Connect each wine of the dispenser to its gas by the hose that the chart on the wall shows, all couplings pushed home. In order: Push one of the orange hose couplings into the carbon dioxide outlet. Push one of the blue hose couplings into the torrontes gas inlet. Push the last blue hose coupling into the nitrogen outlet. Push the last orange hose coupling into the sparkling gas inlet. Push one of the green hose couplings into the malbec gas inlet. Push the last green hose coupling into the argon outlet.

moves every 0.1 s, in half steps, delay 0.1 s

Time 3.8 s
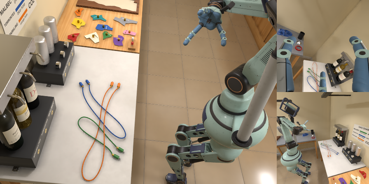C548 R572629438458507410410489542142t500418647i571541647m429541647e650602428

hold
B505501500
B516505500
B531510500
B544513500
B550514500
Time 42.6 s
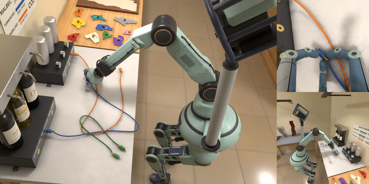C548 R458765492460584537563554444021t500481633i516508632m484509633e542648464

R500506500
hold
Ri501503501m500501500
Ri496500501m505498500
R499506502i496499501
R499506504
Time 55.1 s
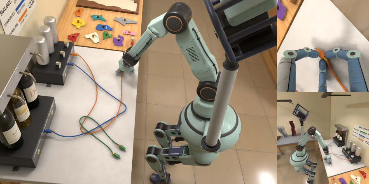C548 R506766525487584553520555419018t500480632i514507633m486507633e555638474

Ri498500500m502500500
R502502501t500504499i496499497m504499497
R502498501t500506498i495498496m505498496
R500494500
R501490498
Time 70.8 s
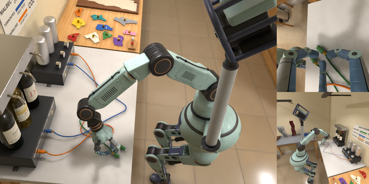C548 R500760381547584472428554543022t500480632i516510632m484509632e536658430

R507524495
R503520497
R501514498
R500508500
Rt500501501m500500501
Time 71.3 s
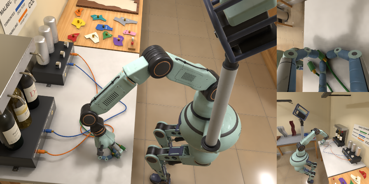C548 R502766379547584472428554543022t500480632i516509632m484509632e535660428

hold
Ri501501501m500501501
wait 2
Rm499501501
Rt500500501i496498501m504498501
Ri496498500m504498500
R502506501i496498500m505498500
R503506503i495498499m500500499
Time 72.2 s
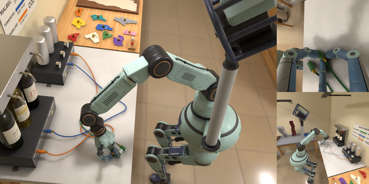C548 R502766379547584472428554543019t500480632i514507633m486508633e535660428

Rt500502499i498499498m503499498
R504506501t500504498i496498497m505497496
R503504503m505497497
R502502501
R502498501t500502500
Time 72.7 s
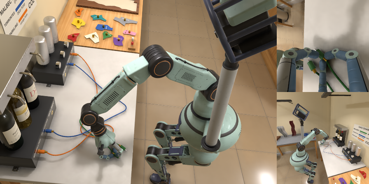C548 R502766380547584472428554543015t500482631i511506632m487507632e535660429

R502494501
R499490502i496498498
R497486500i495498497
R496484502t500503499i495498497m506498497
R495484503t500504499i495498497m507497496
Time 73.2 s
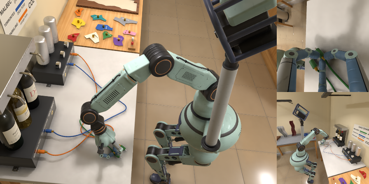C548 R502763380547584472428554543012t500483631i510505631m488506632e536658429

R493480505i494497497
R493476505t500504499i493497497m508497496
R493478505i492496496m509497495
R496488502t500504498i491496494m510496494
Rt500505498i490496493m511496493
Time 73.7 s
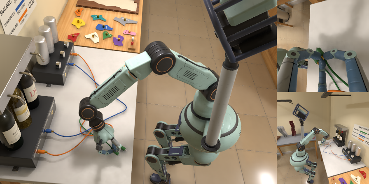C548 R501758381546584472428554543008t500487630i510504632m489504632e537656430

Ri489495493m512495493
Rt500506497i488495492m512495492
Rt500506497i487494491m513494491
Rt500507497i486493490m514494490
Rt500507496i485493489m515493489
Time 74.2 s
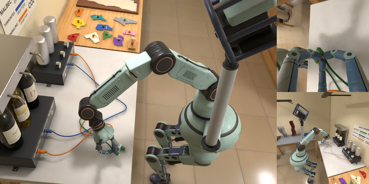C548 R501758381547584472428554543006t500488630i510504632m490504633e537656430

Rt500505497i484494488m516494488
R499496502500502500500t500506497i484493487m517493487
R492486506497506500500t500505498i484494488
R486476514494514501500t500503499i486495489m515495489
R479470519491524498500t500503500i487495491m514495490
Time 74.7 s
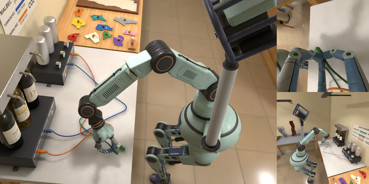C548 R499756382545584469429555545003t500492628i509503633m490503633e537656431

R478472520490530497500t500502500m513496491
R477478525490534497500i488496492m512496492
R477482525490536497500
R477486525491536498500t500501500i489496492
R475490524494536498500i489497493
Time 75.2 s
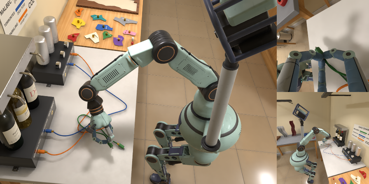C548 R493749388535579449447561559003t500492629i509502633m490503634e539651440

R477494525494536495500m511497493
R477496525494536495500t500501501
R477500525495538496500
R478502523498536496500m512497492
R478500523499536494500t500503499i488496491m513496491
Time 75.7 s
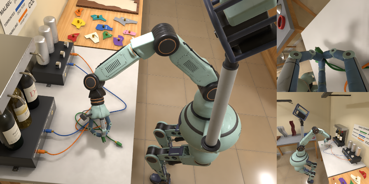C548 R485748395516575435476566571003t500492629i509502633m490503634e542646448

R479500522501536496500i486495491m514495490
R481500523501536496500t500504499i486495490
R479500522501536496500
R478500523503536497500t500504498m515495489
R478500523503538497500
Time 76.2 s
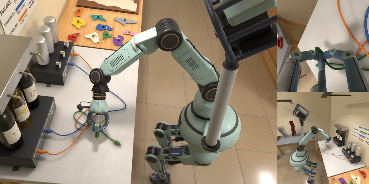C548 R479748400499575433501567575003t500492629i509503634m490503634e545644451

R478500523503538497500
R478500520505536497500
R478500520505536497500
R478500520505536497500
R479500522507536498500
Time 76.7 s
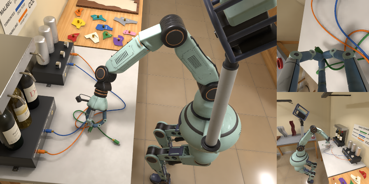C548 R472748407479577440530564571002t500492629i509503634m490502634e548640453

R478500520507536498500
R478500520506536499500
R476500522507536501500
R475500524507538501500
R476500522506536502500
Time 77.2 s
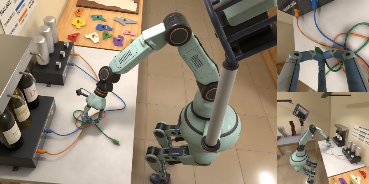C548 R465748413461581455554559560002t500492629i509503634m490502634e552637452

R476500522507536504500
R476500522506536505500
R475500524505536507500
R474502522505538509500
R472504521504536511500
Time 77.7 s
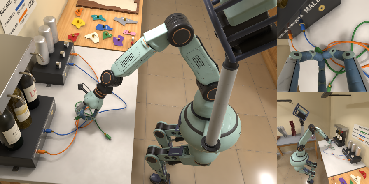C548 R458748420446580475569560541002t500492629i509503634m490502634e553636450

R469508521504536511500
R468510520504534514500
R465516517503534518500
R460522511502534520500
R458526504499530520500
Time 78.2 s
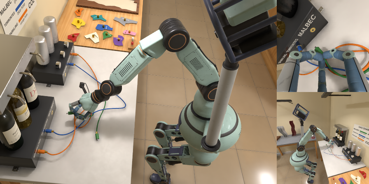C548 R447752426430571500570569516002t500492629i509503634m490503634e547642445

R453528503498524522500
R453526500499520520500
R459516499
R469508500499502504500
R483504502t500501500i489496492m512496492
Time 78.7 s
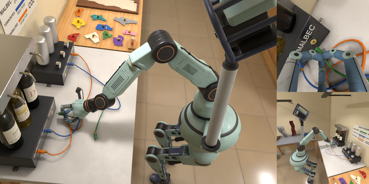C548 R436757427422562510563578506002t500492629i509503634m490503634e538651441

hold
hold
hold
R499498502500502500500
R493496505501506496500
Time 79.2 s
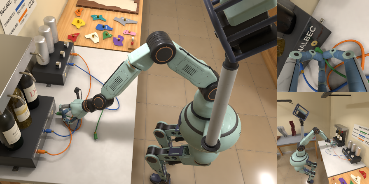C548 R435757427422562510562578506003t500492629i509503634m490503634e538652441

R489496504501510490500
R489498501499508492500
R492498501
R494498501
R494500501
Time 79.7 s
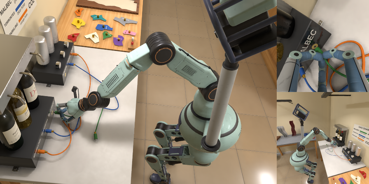C548 R433756428426566514566575502003t500492629i509503634m490503634e537653440

R493500499
R492500501
R492500501
R494500501
Rt500502499i488496491m513496491
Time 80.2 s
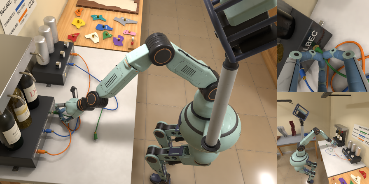C548 R432757428426566514566575502003t500492630i509503634m490503634e537654440

Rt500503498i486495490m514495490
Rt500504498i485494489m515494489
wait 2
R494502501
R492502501
R489502501
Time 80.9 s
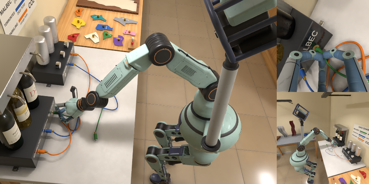C548 R432757428426566514566575502003t500493629i509503634m490503634e537654440

R489502501
R486500501
R483500502
R479500503
R476502504
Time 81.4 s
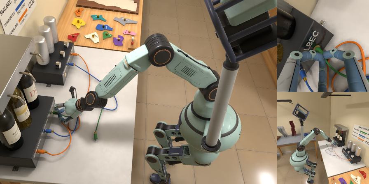C548 R430757428426566513567575502002t500494629i510504634m490504634e536655440

R479502503
hold
hold
R487500503t500501500i487494491m513494491
R492500501t500496502i495498495m505498495
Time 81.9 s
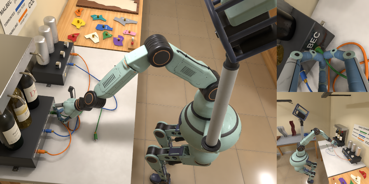C548 R429757428426566513567575502002t500494629i510504634m490504633e535655440

R494500501t500489503i504504498m497503498
R497500500t500488504i507505499m494505499
R503500500t500488504i507506500m493506500
R506500499t500494502
Rt500498500i502502500m498502500
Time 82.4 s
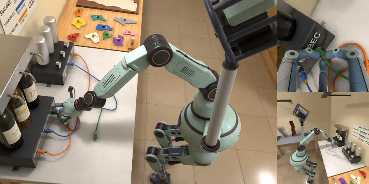C548 R429757428426565514566575502021t500481633i516509633m485509632e536655440

R503500500t500501500
Rt500501500i500499500m500499500
hold
R503498500
R511490499
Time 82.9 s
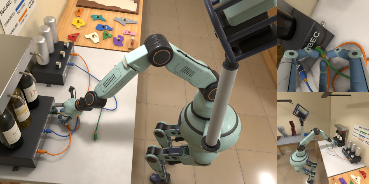C548 R430757428426565514566575502023t500481633i517510633m483510632e536655440

R521480500
R533466499498498499500
R538460498498494496500
R536464501499484492500
R533472501497474487500
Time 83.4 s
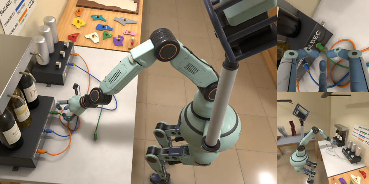C548 R437749427426567510567574504022t500481633i517509633m483509632e544645442

R530478502496466486500
R530484499495464488500
R528490497496466489500
R529496496496466489500
R529498493495464491500
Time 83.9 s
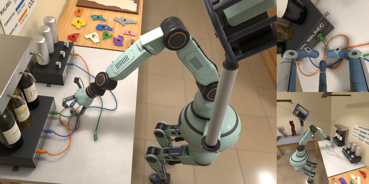C548 R445744426433574489571567521022t500481633i517509633m483509632e550639449

R528498495495464493500
R526500493497464495500
R524502494497464495500
R524504494495464496500
R524504494497464497500
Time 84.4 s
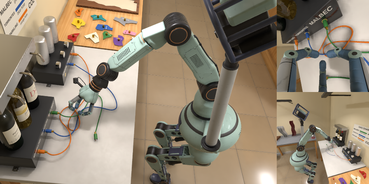C548 R453744424446577466564564543022t500481633i517509633m483509632e551637453

R525504492498464499500
R525504492497464500500
R524504494497464500500
R523504491498464499500
R523504491500464500500
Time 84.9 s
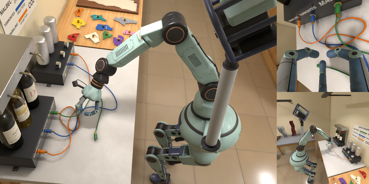C548 R460745421463576447545565562022t500481633i517509633m483509632e549640457

R523504491502464501500
R525504492503464500500
R523506491503464500500
R525508489503464500500
R523508488506464499500
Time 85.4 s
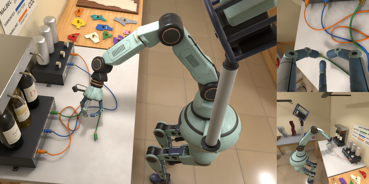C548 R467746418480577440523564574022t500481633i517509633m483509632e547642457

R523510488508464499500
R522514487508466499500
R520518485508466499500
R518524484508468499500
R514532483508472499500
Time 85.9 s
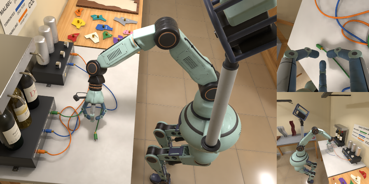C548 R474751414502582443494557582022t500481633i517509633m483509632e542647454

R509534486507478498500
R503522490
hold
R500500500500500500500
hold
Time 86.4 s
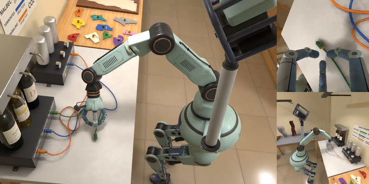C548 R476756412510584447484554582022t500481633i517509633m483509632e539650452

R500502500
R500510487503496500500
R501520474504494501500
R500526469506492502500
R499526470506492502500
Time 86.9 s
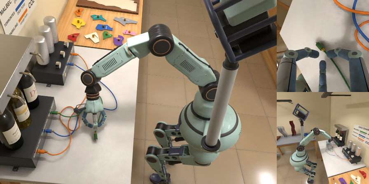C548 R476759408512585449481552583022t500481633i517509633m483509632e537652449

R500524482
R501524493
R500520497
R500514500
hold
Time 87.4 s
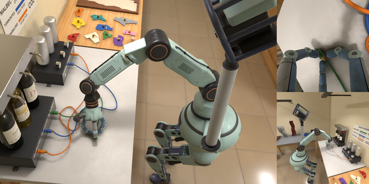C548 R476765405512586451478551584022t500481632i517509633m483509632e535655448

R500506500
hold
hold
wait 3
R501506498t500499501i495498500m504498500
R503504497
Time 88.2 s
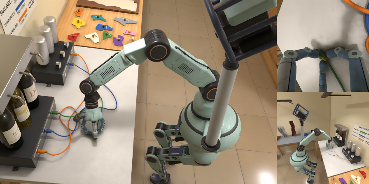C548 R476765405512586451478551583022t500481632i517509633m483509632e535655448

Rm504498500
Ri495497500m501500500
Rt500503499i495497497m505498497
hold
R501502498t500504499m505497497
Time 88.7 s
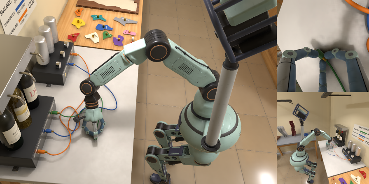C548 R476765404512586451478551583016t500480632i510506633m487508632e535655448

R500498500
R500494500
R500492503i496498497
R500488503t500502499i495498496m505498497
R499486504t500503499i494497497m506498497
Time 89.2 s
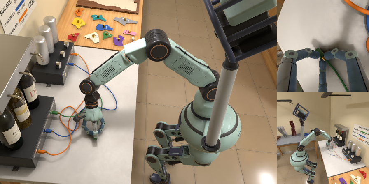C548 R476764405512586451478551584011t500483631i510505631m489506631e536654448

R498482506t500504499i494497497m506497497
R499480507t500504499i493497497m507497497
R498478509t500504498i492497495m508497495
R498478509t500505498i491496494m509496494
R499486504i490495493m510496493
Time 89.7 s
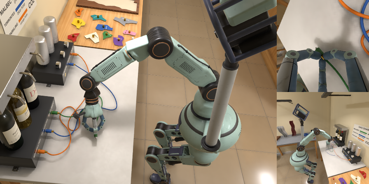C548 R476759406512586451478551584008t500486630i509504632m489505632e538652449

Rt500505498i489495493m511495493
Rt500505498i488494492m512495492
Rt500506497i488494491m513494491
Rt500506497i487493490m514494490
Rt500507497i486493489m514493489
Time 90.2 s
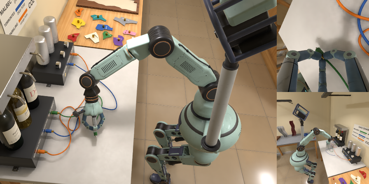C548 R476757407512586451478551583007t500488630i509504633m490505633e538651449

Rt500506498i485494489m515494489
Rt500505498i484494488m516494488
R499498502t500505498i483493487m517493487
R496488507500502500500i484493488m516494488
R493478518497506500500t500503499i485494489m514495489
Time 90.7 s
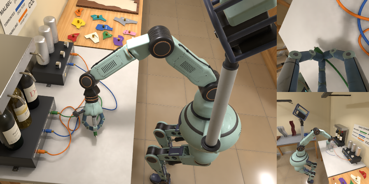C548 R476757407512586451478551584003t500492628i509502633m490503633e538651449

R490468534493516502500t500503500i486495490m513495490
R488464545487524503500t500502500i487496491m512496491
R488470552486530501500i488496492m512496492
R487478557486534501500t500501500
R487488557487534500500t500501501m511497493
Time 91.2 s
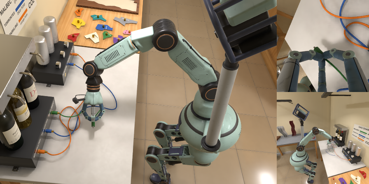C548 R473749416502582443492557582002t500492628i509502633m490503633e542646456

R488494555487532500500
R489500554487532500500i489497493
R489502554488534498500
R489500551488534498500
R489500551490534499500t500502500i488496492m512496492
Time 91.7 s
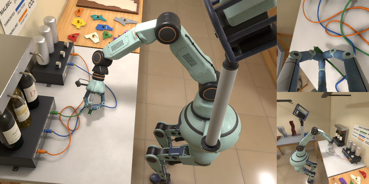C548 R469748431483575436518566573002t500492629i509502634m490503634e546644464

R493502549490534499500t500503499i487495490m513496491
R493502549491534498500i485495490m514495490
R490502549491534498500t500504498
R489502551493534499500
R489500551493536499500i485494489
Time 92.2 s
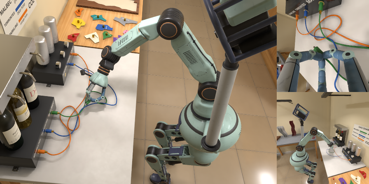C548 R465748445463569438540572556002t500492629i509502634m490502634e549642469

R490500549493534499500
R490502552496536499500
R488500552496536499500
R489500551496534499500
R489502554496534499500
